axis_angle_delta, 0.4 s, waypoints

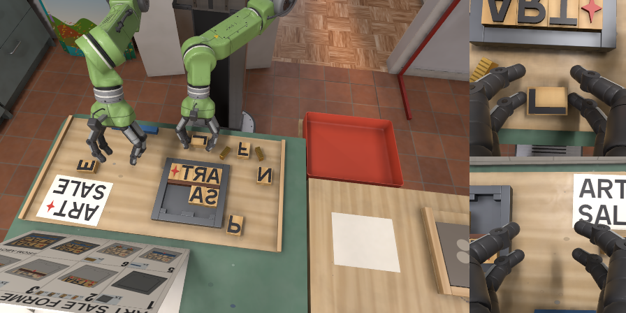R 541 -131 134, 50 2 -87, 3 -100 0, 60, tips 18 -38 146, 18 38 147, -18 38 147, -18 -38 146. L 424 38 38, 50 1 -87, 2 -100 0, 49, tips 18 32 147, 18 -33 146, -18 -33 147, -18 33 147. Base. Camera 834 180 751, -47 -3 -88, -12 99 3

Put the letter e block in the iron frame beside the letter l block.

right position: 0.0 -0.9 -0.1; rotation: -0.16 0.82 0.56 0.5; gripper: 6.0; thumb: 0.0 0.0 0.0; index: 0.0 0.0 0.0; middle: 0.0 0.1 0.0; ring: 0.0 0.0 0.0
left position: 0.0 0.0 0.1; gripper: 4.5; thumb: 0.0 -0.1 0.0; index: 0.0 0.1 0.0; middle: 0.0 0.2 0.0; ring: 0.0 -0.2 0.0
base: 0.0 0.0 0.0
